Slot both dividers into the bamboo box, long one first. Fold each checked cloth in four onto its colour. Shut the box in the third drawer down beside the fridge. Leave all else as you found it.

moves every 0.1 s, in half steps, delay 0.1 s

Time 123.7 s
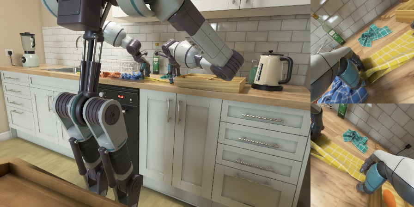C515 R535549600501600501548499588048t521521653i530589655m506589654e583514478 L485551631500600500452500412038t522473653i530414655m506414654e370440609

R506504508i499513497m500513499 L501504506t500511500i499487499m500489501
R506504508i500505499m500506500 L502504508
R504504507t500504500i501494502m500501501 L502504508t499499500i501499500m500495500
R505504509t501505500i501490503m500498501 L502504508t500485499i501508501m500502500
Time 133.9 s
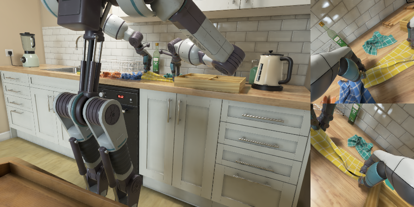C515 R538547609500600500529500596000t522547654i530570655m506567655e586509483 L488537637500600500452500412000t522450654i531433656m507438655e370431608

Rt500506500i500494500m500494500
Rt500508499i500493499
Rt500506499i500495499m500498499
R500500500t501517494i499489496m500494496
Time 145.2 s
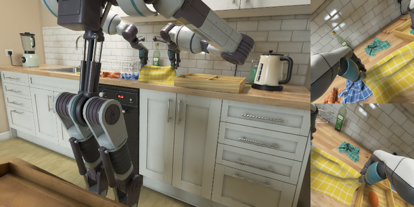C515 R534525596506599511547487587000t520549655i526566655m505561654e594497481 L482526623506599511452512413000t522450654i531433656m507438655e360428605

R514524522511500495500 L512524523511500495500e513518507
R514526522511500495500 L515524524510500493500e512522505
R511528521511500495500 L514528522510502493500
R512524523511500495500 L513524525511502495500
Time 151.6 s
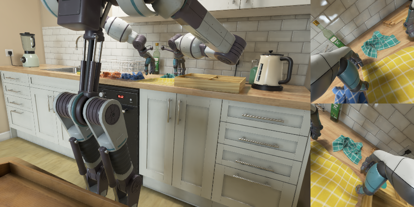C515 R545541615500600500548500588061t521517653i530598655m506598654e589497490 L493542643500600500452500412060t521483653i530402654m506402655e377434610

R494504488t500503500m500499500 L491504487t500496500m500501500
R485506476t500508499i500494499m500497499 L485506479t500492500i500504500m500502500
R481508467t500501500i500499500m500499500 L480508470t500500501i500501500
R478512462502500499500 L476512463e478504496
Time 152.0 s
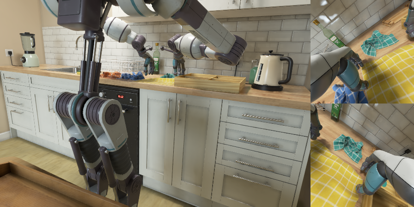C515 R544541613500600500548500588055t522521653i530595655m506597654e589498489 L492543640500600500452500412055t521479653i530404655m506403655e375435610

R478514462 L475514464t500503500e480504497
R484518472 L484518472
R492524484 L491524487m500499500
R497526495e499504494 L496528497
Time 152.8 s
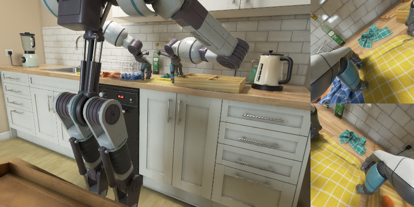C515 R539549605501600501548499588055t521520653i530596655m506596654e590502483 L487551633500600500452500412056t521480653i530404654m506404655e372439609

R500512500 Li500499500
Ri499500499 L498512501
Lm500501500
hold
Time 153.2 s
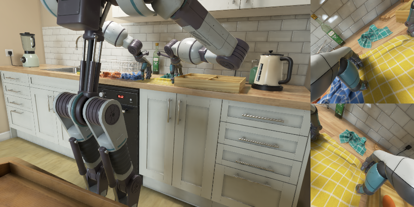C515 R539549605501600502548498588056t521520653i530596655m506596654e589502483 L487551632500600500452500412056t521480653i530404654m506403655e372440609

hold
Rt500503500i500497500m500497500 Lt500497500i500503500m500503500
Rt500504500i500496501m500495500 Lt500496500i500505500m500505500
Lm500505500
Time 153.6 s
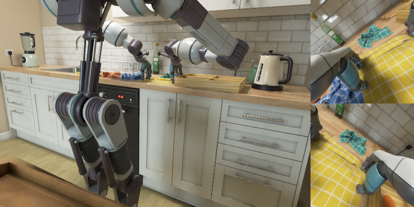C515 R539549604500600502548498588054t521521653i529596654m506594654e589502483 L487551632500600500452500412053t521479653i529405654m506406654e372440609

R503510501t500504500i500496500m500495500 Lt500496500i500505500m500505500
Rt500504500i501495500m500495500 Lt500496500i500504500m500505500
Rm500495500 Li500504500m500505500
Rt500504500i500496500m500495500 Lt500495500i500504500m500505500
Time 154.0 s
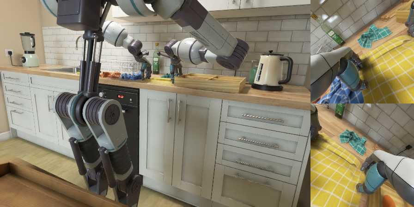C515 R539549604501600502548498588047t521524653i530593654m506588654e590502483 L487551632500600500452500412048t521478653i529409654m506412654e372440609

Rt500504500i500495500m500495500 Li500504500m500505500
Rt500504500m500495500 Lt501495500i500504500m500505500
Rt500505500i500495500m500495500 Lt501495500i500504500m500505500
Rt500505500i500495500m500495500 Lt501494500i500504500m500505500
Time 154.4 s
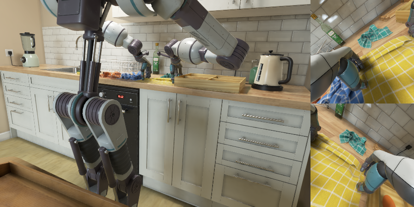C515 R539549604501600502548498588039t521526653i530589655m506582654e590502483 L486551632500600500452500412041t521477653i529413654m506418654e372440609

Rt500505500i500495500m500495500 Li500504500m500505500
Rt500505500i500495500m500495500 Lt500494500i501504500m500505500
Rt500506500i500495500m500495500 Lt500493500i501504500m500505500
Rt500506500i500495500m500495500 Li500504500m500505500
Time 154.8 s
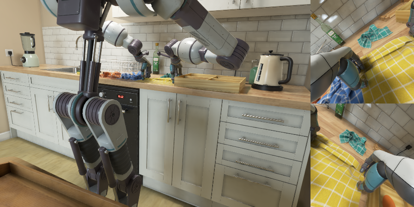C515 R539549604501600502548498588030t521530654i530585655m506576654e590502483 L486551632500600499452500412033t521474653i530418654m506424655e372440609

Rt500506500i500495500m500495500 Lt501492500i500504500m500505500
Rt500507500i500495500m500495500 Lt501492500i500504501m500505500
Rt500507499i500494500m500495500 Lt501491499i500504500m500505500
Rt500508499i500495500m500495500 Lt501490499i500505500m500505500
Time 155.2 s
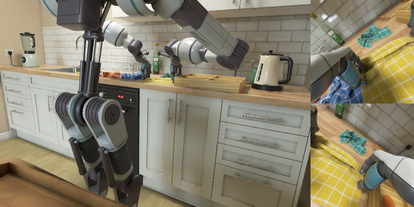C515 R539549604500600502548498588019t521535654i530579655m506570655e590502483 L486550632500600499452499412023t521470654i530423655m506430655e372439609

Rt500508499i500494500m500495500 Lt500492500i500506500m500505500
Ri500494500m500495500 Lt500499500m500505500
Rt500505500i500494500m500494500 Li500505500m500505500
Rt500504500i500494500 Li500506500m500504500
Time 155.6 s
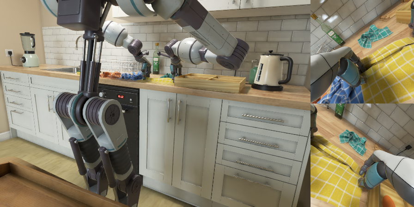C515 R539549605501600502548498588005t521543653i530573655m506564655e590502483 L487550632500600500452500412011t521464654i530430655m506436655e372440609

Rt500505500i500494500 Li500506500
Rt500506499i500499499 Li500506500
Rt500507499i500500499 L499512498t500497500
Rt500507498i500494498m500497498 Lt501486497i499507497m500503498
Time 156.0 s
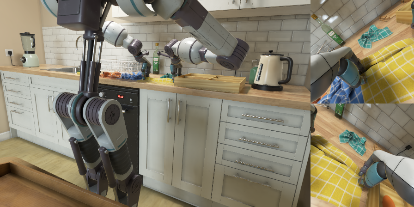C515 R539549605501600502548498588000t521545654i530569655m506562656e590502483 L487551633501600500452500412007t521465653i530436655m506440655e372440609

Rt502517494i500486496m501493496 Lt502476493i499513494m501507496
Rt503527489i499480493m501489494 Lt504470490i499516492m501509495
Rt503528488i499482492m501489494 Lm501507496
hold
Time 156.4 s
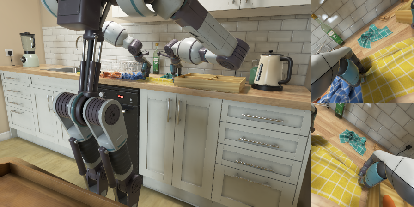C515 R539549604501600502548498588000t522547653i530565654m505562655e590502483 L487551632500600500452500412000t521458652i529439654m506443653e372440609

Li499517493
Lt503474491
hold
Lt502474490i493514493
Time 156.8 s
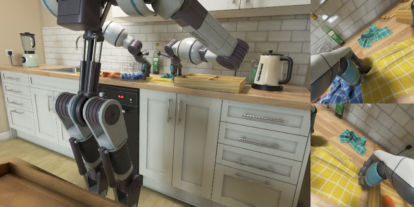C515 R539549604501600501548499588000t522547653i530564654m505561655e590502483 L487551632500600500452500412000t523457652i537441654m507443652e372440609

Lt502474490
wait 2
R500504500 L499504503
R501498502 L499498503
R502484504 L501484502
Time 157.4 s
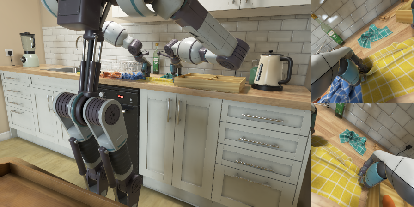C515 R539549604500600501548499588000t522548653i531564654m505560655e590502483 L486551632500600500452500412000t523456652i537441654m507443653e372440609

R501470502 L500468500e495478498
R500460500 L500460500e495472498
R500460500498500501500 L501460497e494474496
R501460502 L502460499e494476496
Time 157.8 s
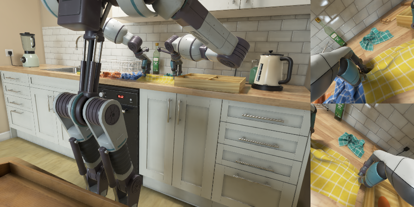C515 R539542605501600501548499588000t522548653i531565654m505560654e591500484 L486544633500600500452500412000t523456652i537441654m507443653e370436609

R503460505 L502460504e494476496
R503466505 L503466505e496480497
R505462509 L505462509e498478496
R506462512 L505460511e500476496
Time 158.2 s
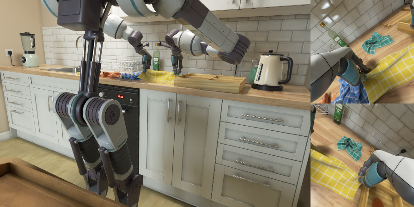C515 R540532606500600501548499588000t522548653i531565654m505560654e592495487 L487533634500600500452501412000t523456652i537441654m507443653e368430608

R509466513 L505466511e501480497
R510466515498500501500 L509466513e502482499
R511468517 L511468517e504482500
R514470522 L511470521
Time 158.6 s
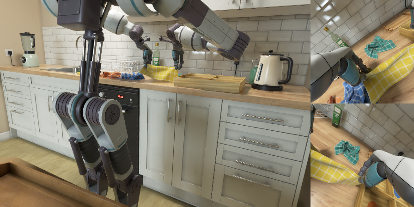C515 R542525609500600500548500588000t522548653i531565654m505560654e592493489 L489526636500600500452500412000t523456652i537441654m507443653e369426607

R513476525 L512474523
R514480527 L514480527
R517486529 L515486530
R519492533 L519492533e522492504
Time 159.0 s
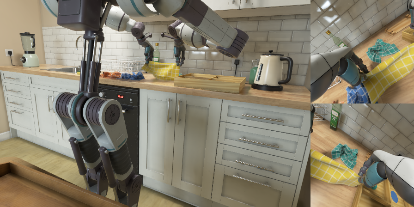C515 R545519615500600500548500588000t522548653i531565654m505560654e591489494 L492521642500600500452500412000t523456652i537441654m507443653e371423608

R520496535 L520496535
R520498535502500499500e496488518 L520496535
R518498531 L516498532
R514498522 L512498523
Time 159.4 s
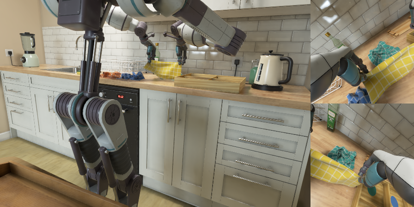C515 R549518623500600500548500588000t522548653i531565654m505560654e590487498 L496520650500600500452500412000t523456652i537441654m507443653e376422609

R507500514 L507500514
L504500507
R501500502
hold
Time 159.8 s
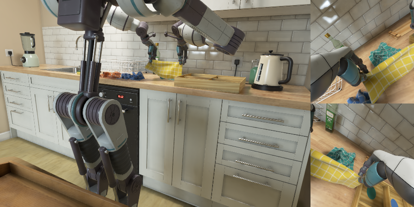C515 R550518624500600500548500588000t522548653i531565654m505560654e590487499 L497520652500600500452500412000t523456652i537441654m507443653e377423609

hold
hold
hold
hold
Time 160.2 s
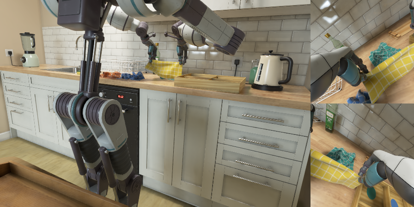C515 R550518625500600500548500588000t522548653i531565654m505560654e590487499 L497520652500600500452500412000t523456652i537441654m507443653e377423609

hold
hold
hold
hold
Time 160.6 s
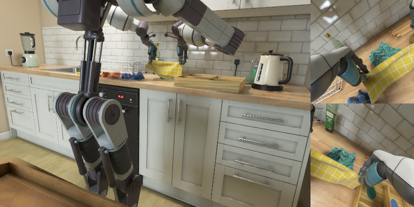C515 R550518625500600500548500588000t522548653i531565654m505560654e590487499 L497520652500600500452500412000t523456652i537441654m507443653e377423609

hold
hold
hold
hold
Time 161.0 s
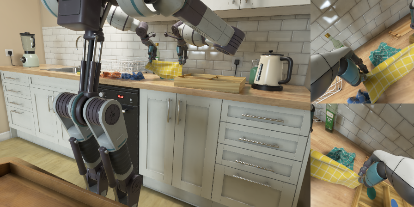C515 R550518625500600500548500588000t522548653i531565654m505560654e590487499 L497520652500600500452500412000t523456652i537441654m507443653e377423609

hold
hold
R499502498504500498500 L499502498504500498500
R499504498507500496500 L499504498507500496500
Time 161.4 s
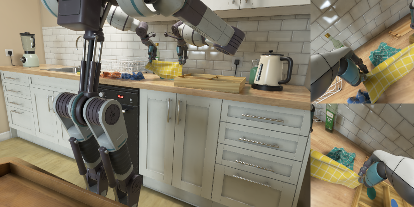C515 R550518625500600501548499588000t522548653i531565654m505560654e590487499 L497520652500600500452500412000t523456652i537441654m507443653e377423609

R498508496514500493500 L496508497514500493500
R496510497521500489500 L496510497521500489500
R495514496524500485500 L497514495524500485500e477530498
R495512496524500485500 L497516495524502485500
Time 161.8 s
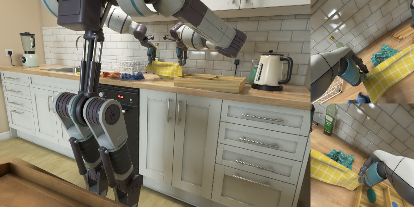C515 R550520625507599513548486587000t522548653i531564654m505560654e591490495 L497521652506599512453514413000t523456652i537441654m507443653e374426609

R495514496525500487500 L497514495527502486500
R496518497525500487500 L495518496527500486500
R495518496524498485500 L497518495524500485500
R495514494524498485500e502524472 L496516493522500486500e486542498
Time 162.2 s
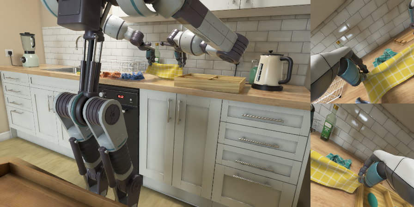C515 R550522625517594530545465582000t522548653i531564654m505559654e591495489 L496524652516594531455535418000t523456652i537441654m507443653e369435608

R493516490521500489500e500522473 L493518490521500489500
R491518487518500491500 L491518487520502490500
R491516482514500493500 L491518482514502493500
R487520480511500495500 L489520479511500495500
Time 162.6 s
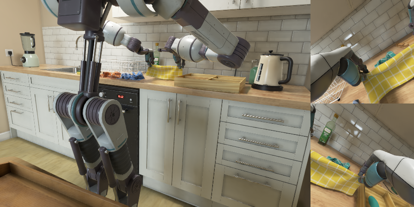C515 R549525623524587544541450576000t522548653i531564654m505559654e591500483 L495527650524587544458550424000t523456652i537441654m507443653e366443608

R486518478509500495500 L488516477509500495500
R485518476507500496500 L487518475507500496500
R487516475504500495500 L485518476505500497500e491516496
R487518475505500497500 L486520473505500497500e494516496
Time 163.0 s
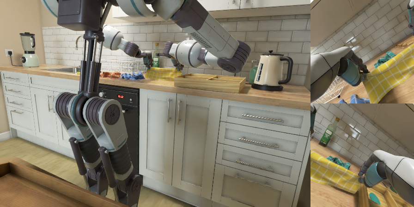C515 R546529618526583549540444573000t522548653i531564654m505559654e590505478 L493530645526583549460555427000t523456652i537441654m507443653e363449607

R488518477505500497500 L487518475505500497500e494516496
R485522476504500498500 L487522475504500498500
R486520478504500498500e499510485 L489520479504500498500
R486520478504500498500e499508485 L487520480505500497500
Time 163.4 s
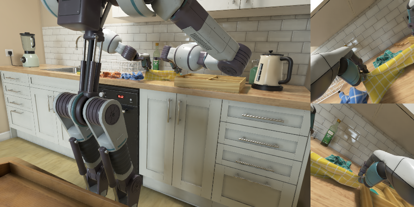C515 R543532613528581552539441571000t522548653i531564654m505559654e589508474 L490534640528581551461559429000t523456652i537441654m507443653e362453606

R488522477504500498500 L486524478
R488520477504500498500 L488520477504500498500
R488520477503500496500 L488520477504500498500
R486522478503500496500 L488522477504500498500
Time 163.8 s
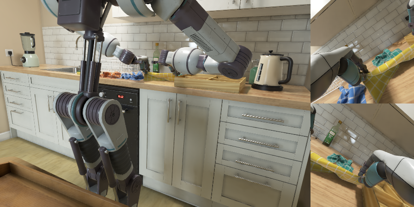C515 R540537608529579554538439569000t522548653i531564654m505559654e589511470 L487538635529579554462561431000t523456652i537441654m507443653e360457605

R487520480504500498500 L487522480504500498500e499514498
R489522479504500498500 L489522479504500498500e501514497
R489522479504500498500 L489522479504500498500e498516496
R489520479 L489522479e498516496
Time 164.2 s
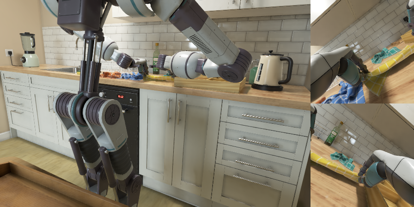C515 R538541603531577556537436568000t522548653i531564654m505559654e587514466 L485543631530577556463564432000t523456652i537441654m507443653e360461604

R489524479 L489524479e499516498
R489518483 L491518482e499512498
R492514488 L494516488
R494510492 L496510493
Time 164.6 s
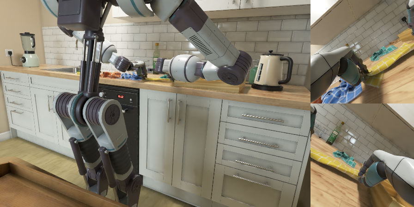C515 R536545599531577556537436568000t522548653i531564654m505559654e586516463 L483547627531577556463564433000t523456652i537441654m507443653e359464603

L498506496
L499502498
hold
hold
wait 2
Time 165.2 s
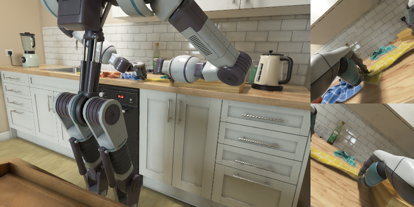C515 R535546599531577556537436568000t522548653i531564654m505559654e586517462 L482548626531577556463564432000t523456652i537441654m507443653e359465603

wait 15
R502492499498500501500 L500492500496500502500
R502480499493500504500e510484511 L500480500493500504500
R500460500484502508500e515472521 L500460500486500507500
R500448500477502512500e519466528 L500448500477500512500
